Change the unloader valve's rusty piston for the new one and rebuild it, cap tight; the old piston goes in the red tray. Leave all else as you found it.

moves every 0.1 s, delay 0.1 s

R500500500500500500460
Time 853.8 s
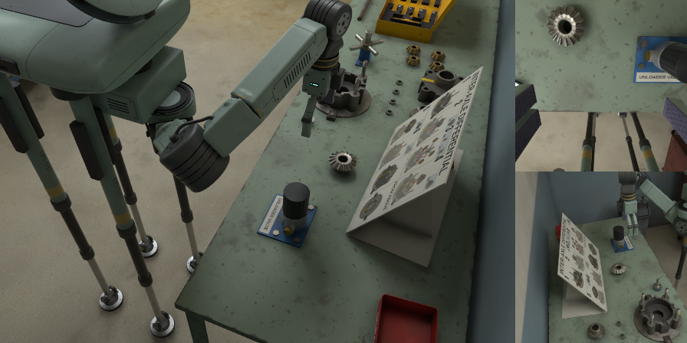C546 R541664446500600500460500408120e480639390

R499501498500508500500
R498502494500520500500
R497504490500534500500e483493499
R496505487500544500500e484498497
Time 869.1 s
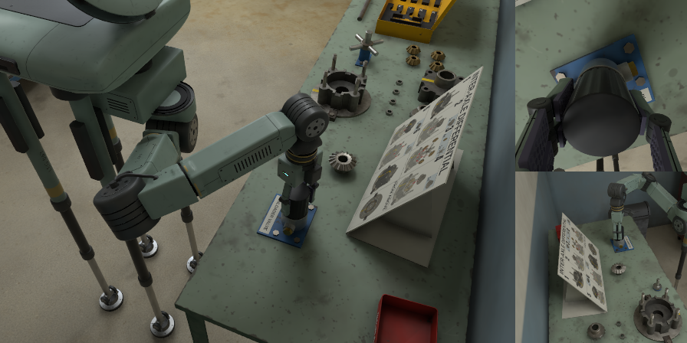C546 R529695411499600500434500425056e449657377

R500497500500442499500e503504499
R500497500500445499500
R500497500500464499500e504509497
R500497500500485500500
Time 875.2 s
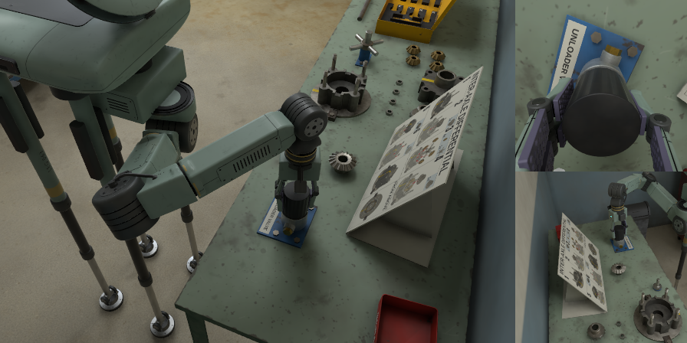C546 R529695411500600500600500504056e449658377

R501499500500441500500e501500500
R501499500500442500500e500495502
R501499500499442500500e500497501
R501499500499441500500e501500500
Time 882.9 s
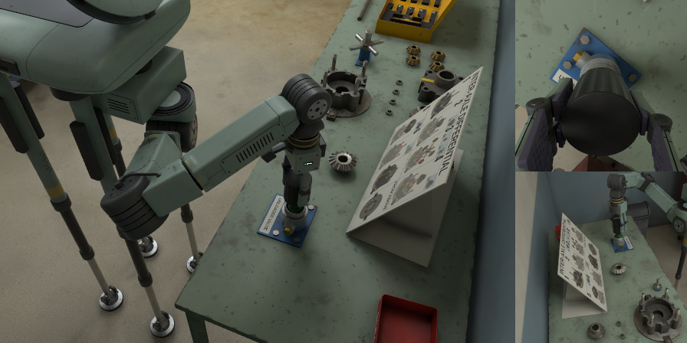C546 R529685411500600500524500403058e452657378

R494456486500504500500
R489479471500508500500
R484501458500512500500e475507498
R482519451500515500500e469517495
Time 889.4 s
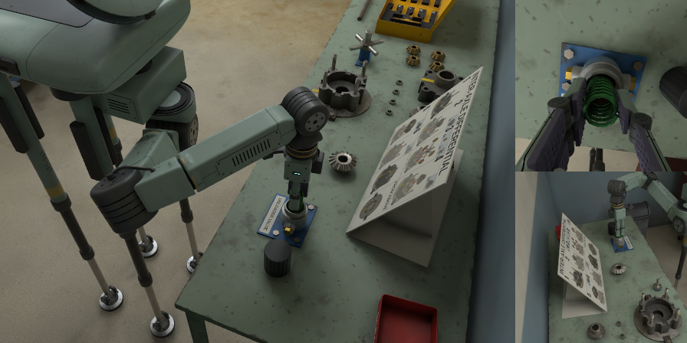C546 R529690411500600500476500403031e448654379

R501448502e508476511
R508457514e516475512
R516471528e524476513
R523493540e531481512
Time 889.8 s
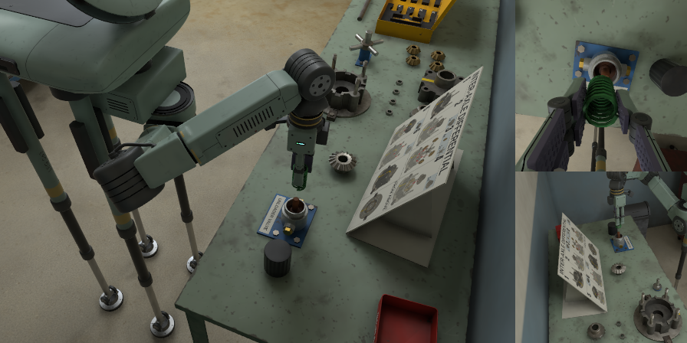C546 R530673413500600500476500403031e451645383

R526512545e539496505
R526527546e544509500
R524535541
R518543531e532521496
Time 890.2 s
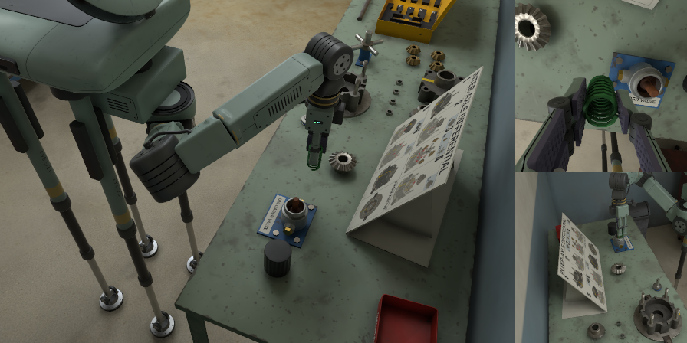C546 R541677432499600499476499403031e467641386

R512547522e527530491
R506541511
R502531504
R500517501
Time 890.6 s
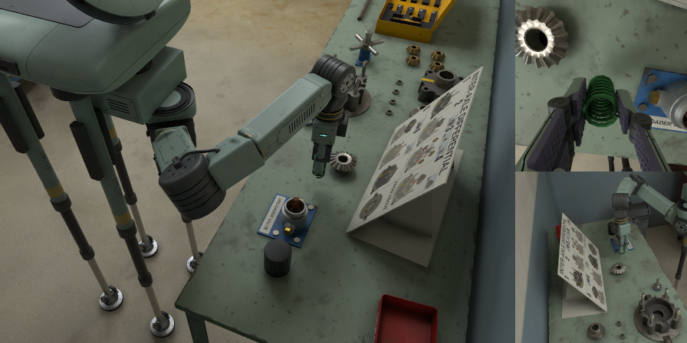C546 R546694440500600500476500403031e478650384

hold
hold
hold
hold
R500509500
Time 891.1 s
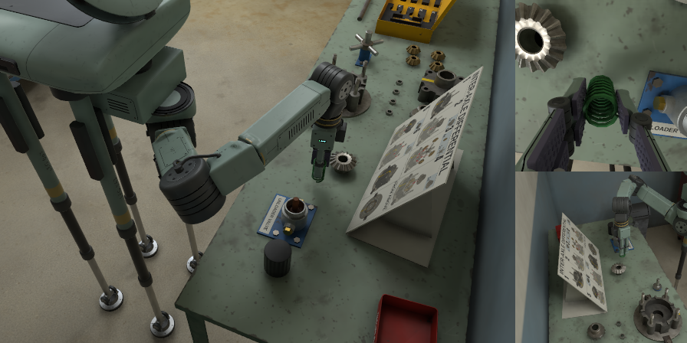C546 R546697440500600500476500403031e478652383

R500518500
R500520500
R500515500
R500508500
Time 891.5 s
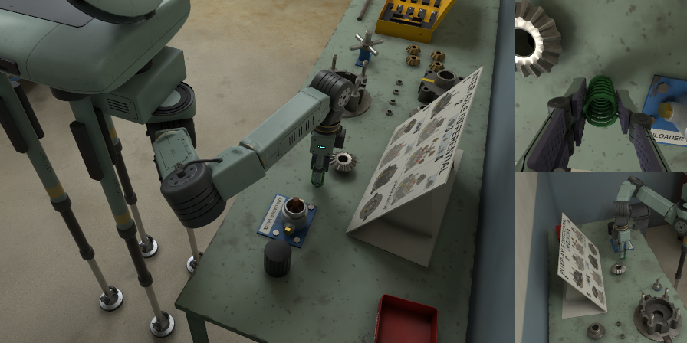C546 R546703440500600500476500403031e478655382

hold
hold
R500501500500500500514
hold
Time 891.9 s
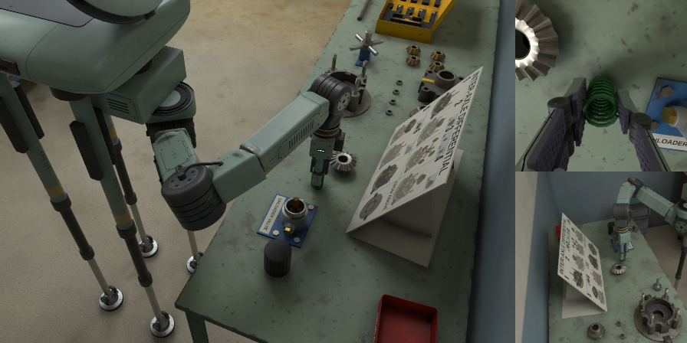C546 R546704440500600500476500403031e479656381

hold
hold
hold
hold
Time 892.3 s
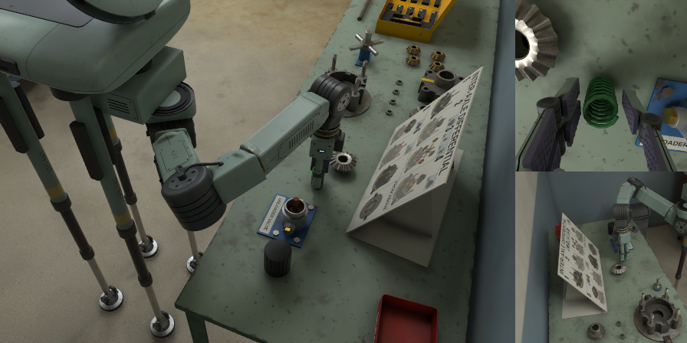C546 R546705440500600500475500403045e479656381

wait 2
R500488500
R500476500
R499462498
R497458494500500500484
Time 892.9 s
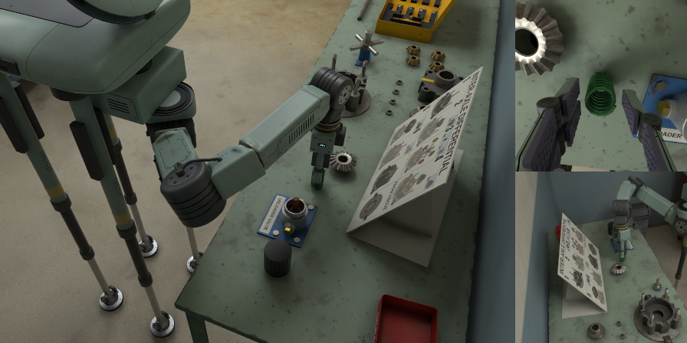C546 R546698440500600500476500403045e478654382

R491460482
R484471471e473495495
R478484461e465504490
R475494457e462511488
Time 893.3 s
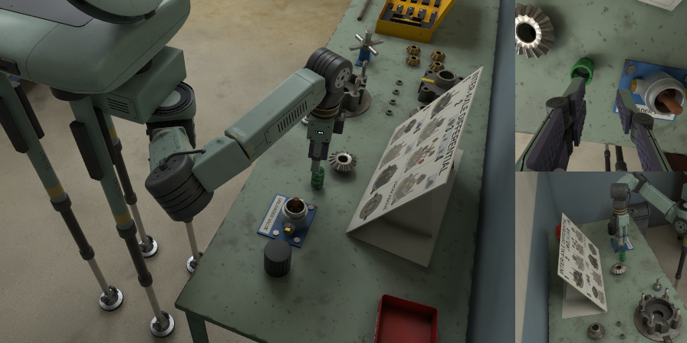C546 R542685434500600500476500403033e473650382

R476501458e464515489
R479502462e463506495
R483501470e466496501
R488500479e476494502
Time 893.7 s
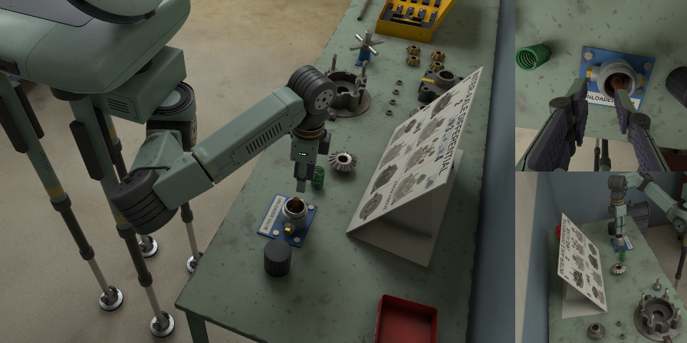C546 R532684415500600501476501403029e457654378

R494500489
R498501496
hold
hold
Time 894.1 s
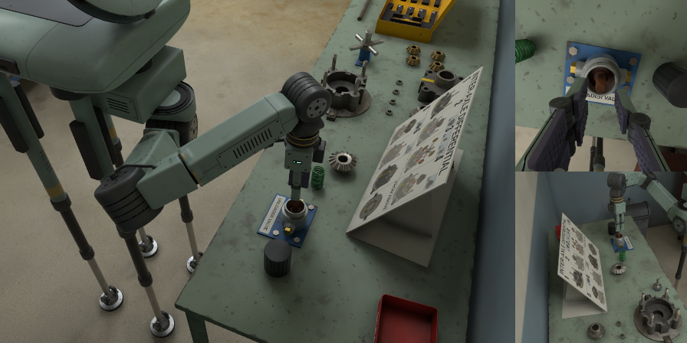C546 R529684411500600500476500403029e450653379

R500512500
R500524500
R500529500
R500523501
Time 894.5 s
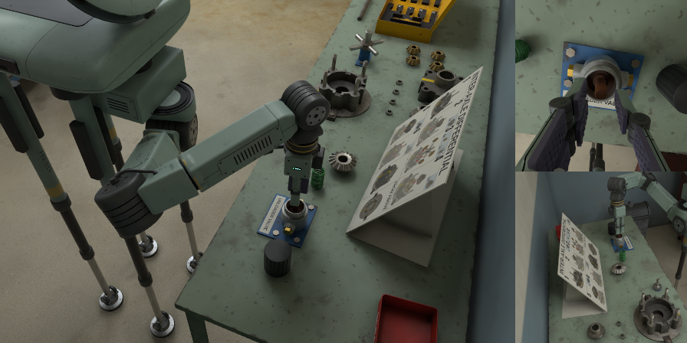C546 R529690411500600500476500403029e450655378

R500513501
R500505500
hold
R500500500500500500471
hold
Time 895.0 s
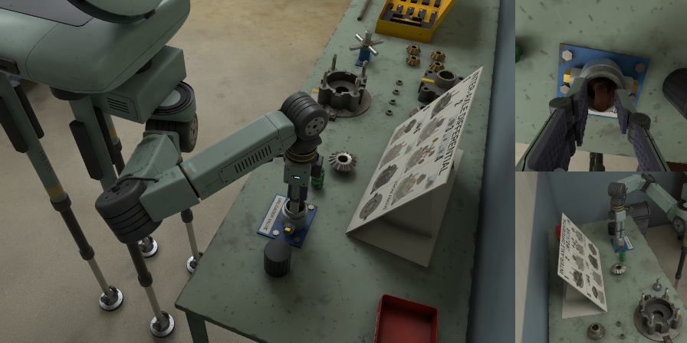C546 R529695411500600500476500403029e450659377

hold
hold
hold
hold
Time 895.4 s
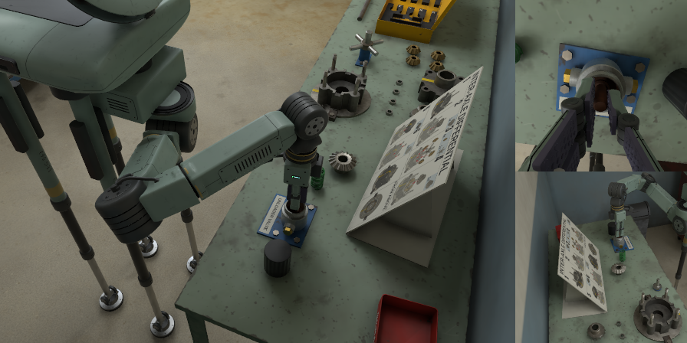C546 R529695411500600500476500403012e450659377

hold
hold
hold
hold
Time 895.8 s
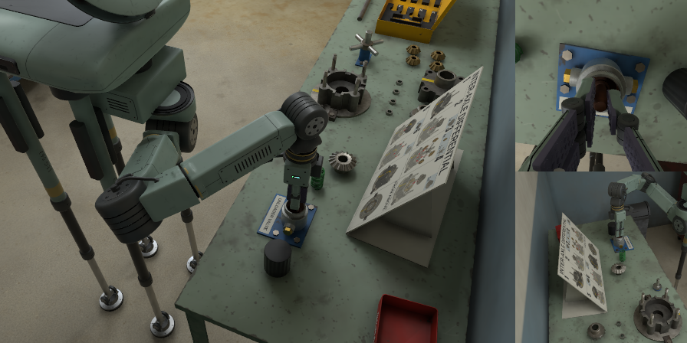C546 R529695411500600500476500403012e450659377

R500486500
R500471500e501484506
R500457499e503477509
R502453496e505477509
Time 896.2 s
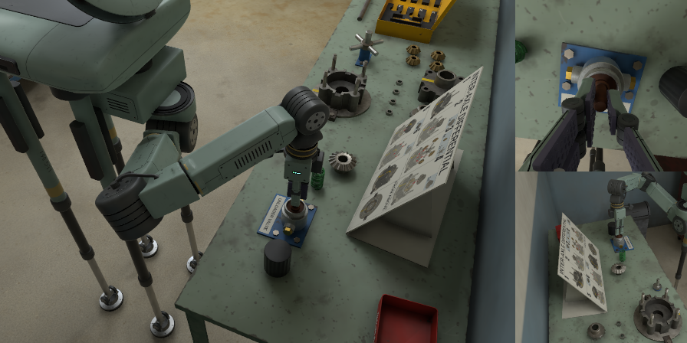C546 R529691411500600500476500403012e450656378

R508463483499502499500
R515478468499504499500
R520496456499506499500
R523507449499507499500
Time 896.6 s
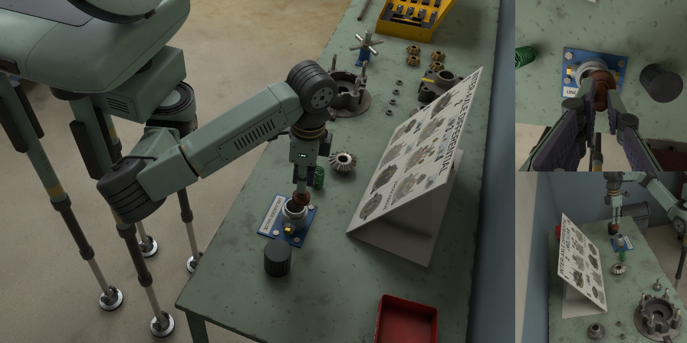C546 R531675407501600499474500403012e453649380

R524514448498507498500
R525514448498506498500
R528510449498506498500
R532505451498507498500
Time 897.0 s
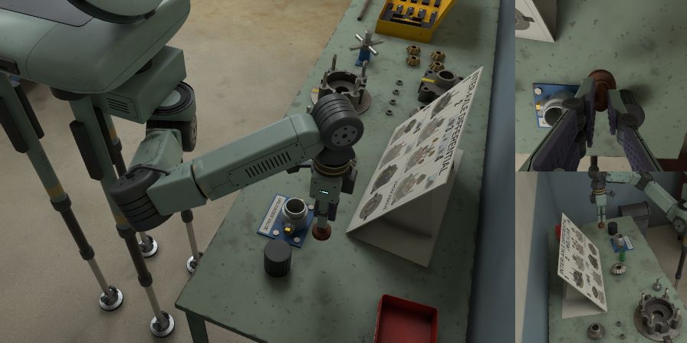C546 R541679384502600499464499407012e458653379

R537498454497507497500
R540494456497507497500
R541495460497507497500
R542501461498507498500
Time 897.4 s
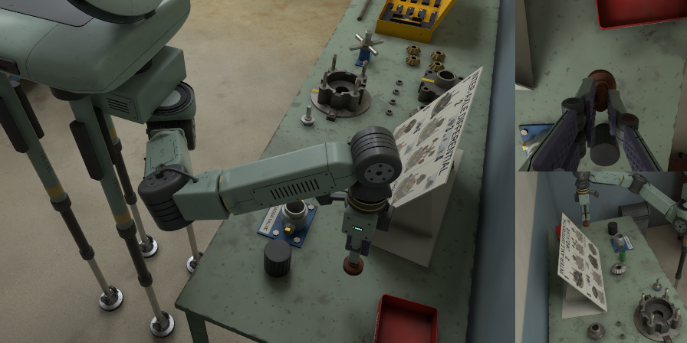C546 R555679365504600496455499411012e471653380

R540511463498507498500
R537519466498506498500
R528520474497505498500
R520516482498504498500
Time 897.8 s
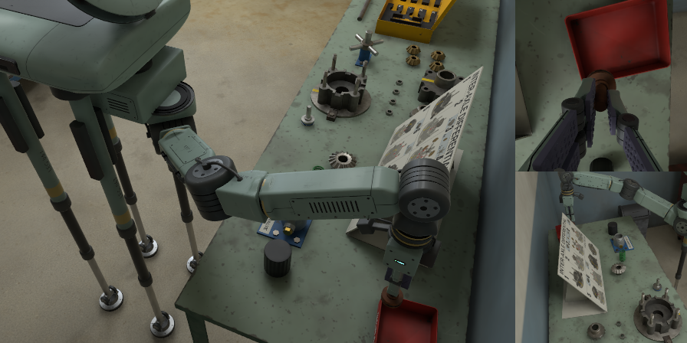C546 R571682349506600495447499415012e490655386

R510508491
hold
R501499500
hold
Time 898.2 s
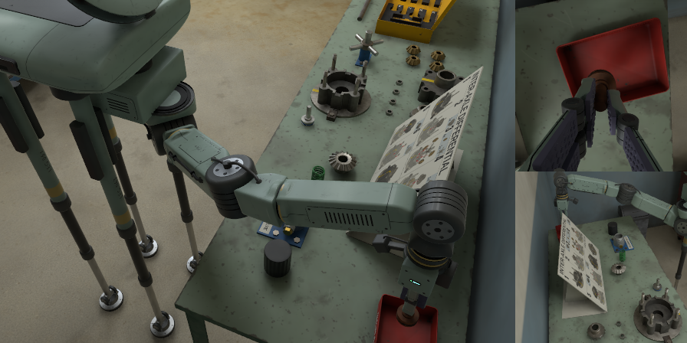C546 R576686344507599493444499417012e497657389

R500501500
R501511499
R501522499
R501528499
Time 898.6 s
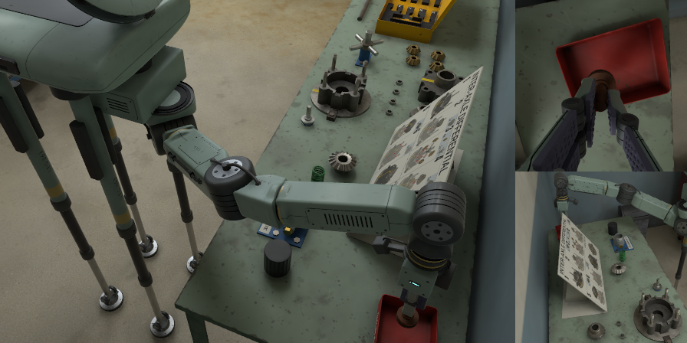C546 R576688344508599493444498417012e496657388

R501526500
R501520500
R501514500
R500507500
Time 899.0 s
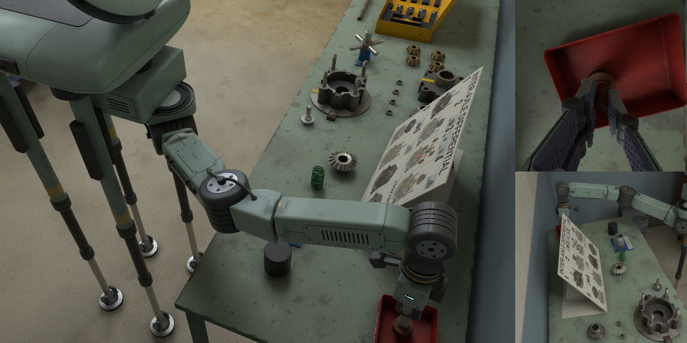C546 R577698344507599493444498417012e494663385

R500502500
hold
hold
R500501500500500500517
hold
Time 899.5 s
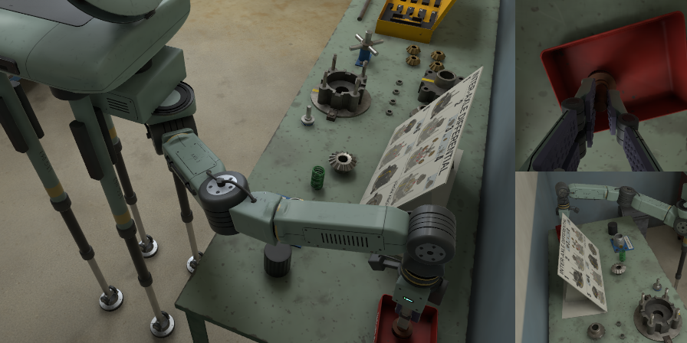C546 R577700344507599493444498417012e493664384

hold
hold
hold
hold
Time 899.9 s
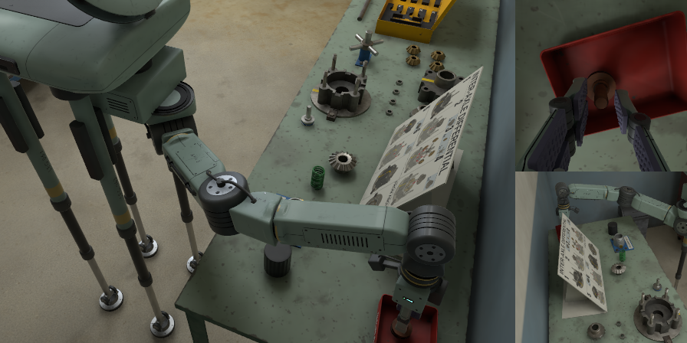C546 R577701344507599493444498417029e493664384

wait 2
R499486500
R498471501
R494455506
R489452513500499500500
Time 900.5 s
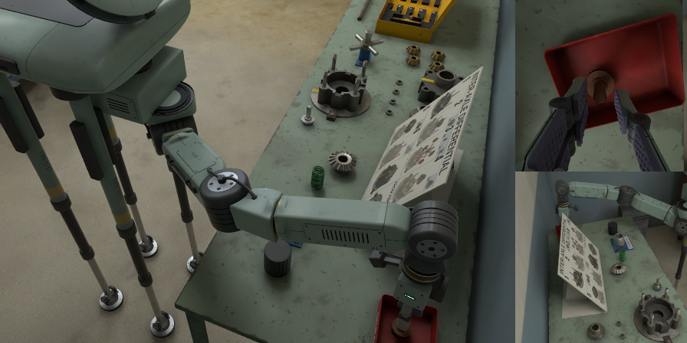C546 R576695344507599493444498417029e494661386

R477466524500498500500
R466483535500497501500
R459496541500497501500
R459500543501497501500
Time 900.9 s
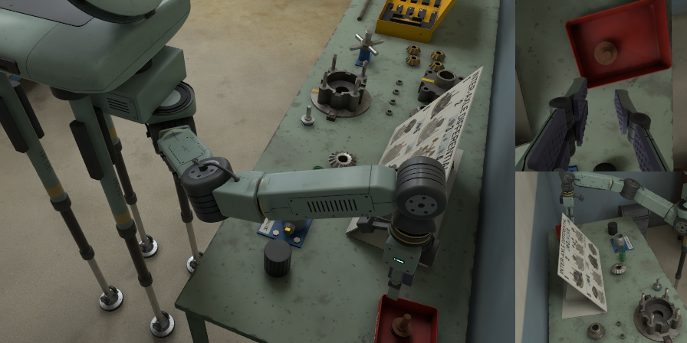C546 R568681353508599493446498416029e484654384

R458502544502497502500
R458502545502497502500
R460501545502497502500
R463501547502496502500
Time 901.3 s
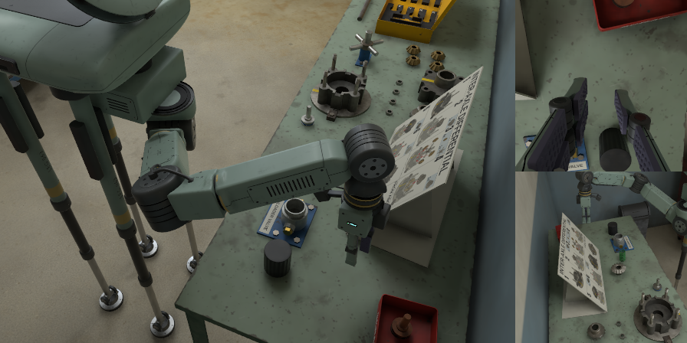C546 R552681371507600493450497414029e464654379

R468501550502496502500e474496501
R475502554502496501500
R483501558502497501500
R491501558502497502500
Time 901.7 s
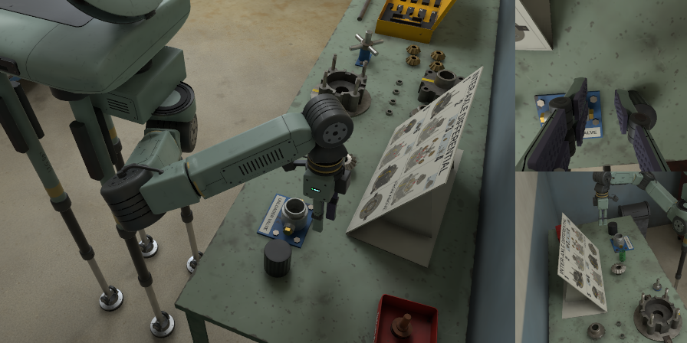C546 R540681389506600494454497411029e452652379

R497501561502496502500
R502500560e521486507
R505500560502497501500e525483509
R506500561502496501500e529483511
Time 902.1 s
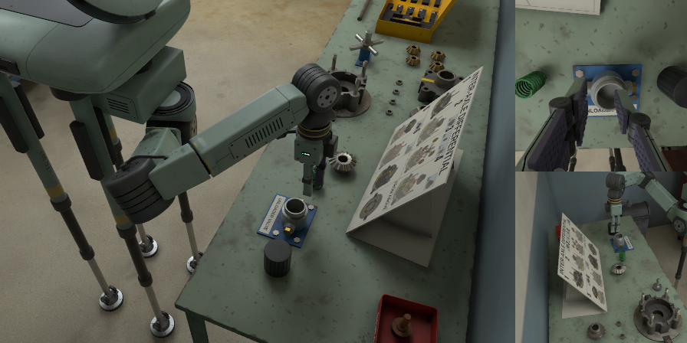C546 R537682415504600495458498409029e457648381

R506501562502496501500e538492509
R505501562501497501500e545498510
R506500561501497501500e546497513
R505500560502496501500e549500516
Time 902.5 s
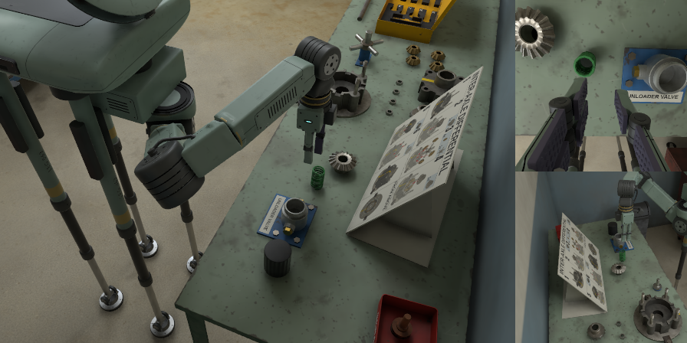C546 R539682440503600496463498407029e471644385

R505500560e550500519
R505501560502497501500e554505523
R505500560501496500500e552502529
R505500559501496500500e552506532
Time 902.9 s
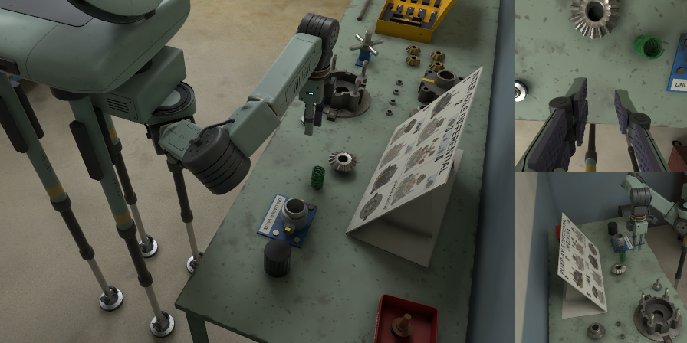C546 R542682464502600497467498406029e492643393

R505499558501497500500e546500537
R505502558502497501500e545504540
R505508555502497501500e541508539
R504515547502496501500e534510534
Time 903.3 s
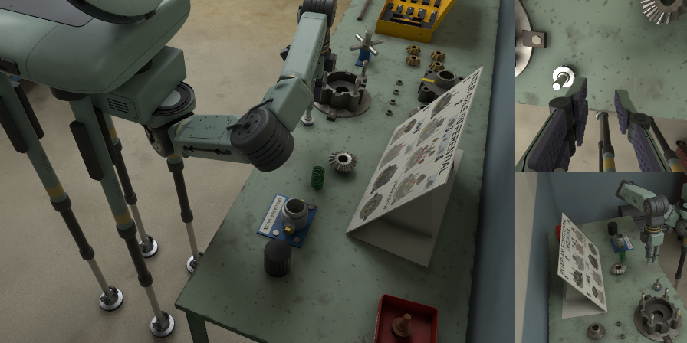C546 R544682489501600498472499404029e512644408

R503521530501497500500
R501522513501498500500
R501515503
hold
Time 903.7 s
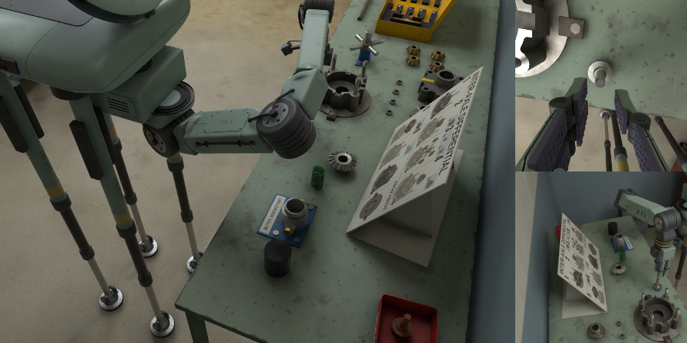C546 R545689502500600499475499403029e522648418

R500501500
hold
R500502499
R501512499
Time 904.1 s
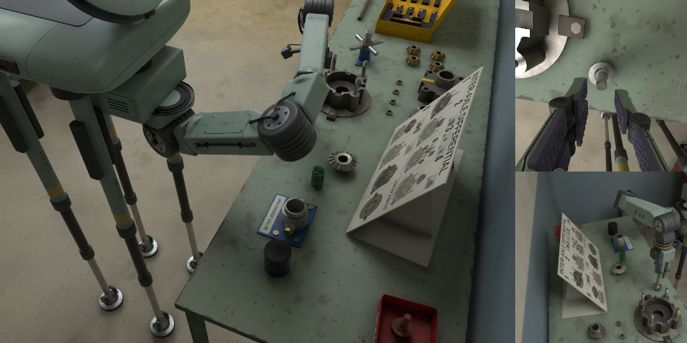C546 R545691502500600500476500403029e522648417

R501523500
R501527500
R500524500
R500514500
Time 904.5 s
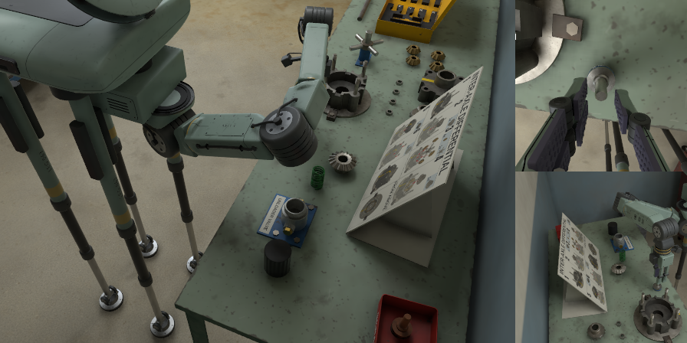C546 R545697502500600500476500403029e523652416

hold
hold
R500500500500500500471
hold
